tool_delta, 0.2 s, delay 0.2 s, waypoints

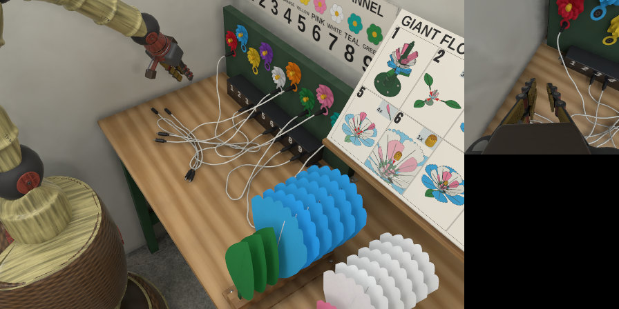R -183 783 1156, 25 84 48, 89 0 -45, 24. Camera 919, -3 71 71, 100 4 0

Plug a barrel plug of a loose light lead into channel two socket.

R467503493521488464500
